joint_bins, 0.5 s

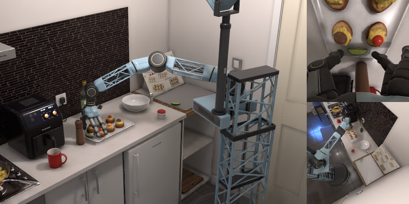R joints -44 75 41 50 -41 61 -123, 509 809 55, -3 10 -99, -94 -33 -1, 83, tips 0 -54 176, 30 123 158, 0 52 178, -30 124 158. Torso joints 654. Camera -1778 1578 1354, 80 -43 -42, -48 -88 0

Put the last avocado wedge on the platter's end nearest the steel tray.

151 90 126 184 135 116 158 141 128 128 128 128 129 128 128 128 128 128 129 127 128
